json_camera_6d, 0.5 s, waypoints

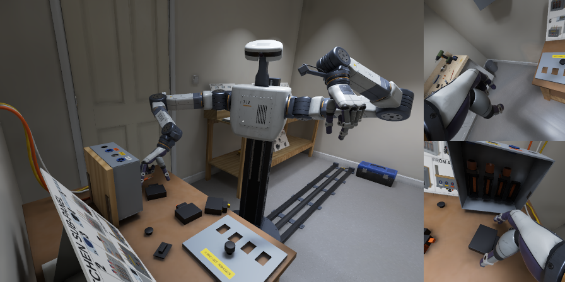R -236 162 872, 14 99 -6, -90 10 -42, 96, tips 15 -10 124, 23 103 125, 6 103 125, -10 40 66, -21 39 60. L 361 -25 621, -4 95 32, -8 -32 94, 26, tips 15 -19 125, 15 -75 125, 6 -43 74, -10 -40 66, -22 -39 59. Base. Camera 497, 4 -95 -32
{"right": {"position": [-0.236, 0.162, 0.872], "rotation": [0.413, -0.119, -0.903, -0.900, 0.102, -0.425], "gripper": 0.096, "thumb": [0.015, -0.010, 0.124], "index": [0.023, 0.103, 0.125], "middle": [0.006, 0.103, 0.125], "ring": [-0.010, 0.040, 0.066], "little": [-0.021, 0.039, 0.060]}, "left": {"position": [0.361, -0.025, 0.621], "rotation": [-0.996, -0.014, -0.093, -0.084, -0.319, 0.944], "gripper": 0.026, "thumb": [0.015, -0.019, 0.125], "index": [0.015, -0.075, 0.125], "middle": [0.006, -0.043, 0.074], "ring": [-0.010, -0.040, 0.066], "little": [-0.022, -0.039, 0.059]}, "base": [0.000, 0.000, 0.000]}

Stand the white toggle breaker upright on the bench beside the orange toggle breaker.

{"right": {"position": [-0.235, 0.199, 0.878], "rotation": [0.413, -0.119, -0.903, -0.900, 0.102, -0.425], "gripper": 0.096, "thumb": [0.016, -0.010, 0.124], "index": [0.023, 0.103, 0.125], "middle": [0.006, 0.103, 0.125], "ring": [-0.010, 0.040, 0.066], "little": [-0.021, 0.039, 0.060]}, "left": {"position": [0.361, -0.025, 0.621], "rotation": [-0.996, -0.014, -0.094, -0.084, -0.319, 0.944], "gripper": 0.026, "thumb": [0.015, -0.018, 0.125], "index": [0.015, -0.075, 0.125], "middle": [0.006, -0.044, 0.074], "ring": [-0.010, -0.040, 0.066], "little": [-0.022, -0.039, 0.059]}, "base": [0.000, 0.000, 0.000]}
